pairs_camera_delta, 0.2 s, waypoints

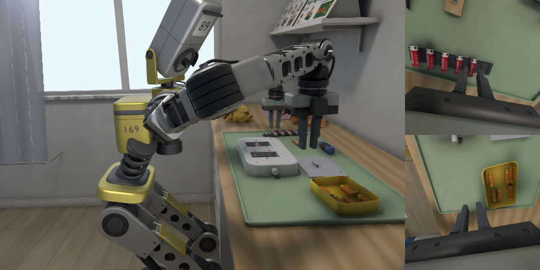R 252 20 725, 2 96 27, 99 -6 14, 17. L 320 -42 1349, 2 96 27, -99 5 -9, 20. Base. Camera 383, -2 -96 -27

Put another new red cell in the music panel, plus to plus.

L: position x=+1 y=+15 z=+4 rotation rx=-0.1 ry=+0.0 rz=-0.1 | base forward=+0 left=+0 turn_left=+0.0
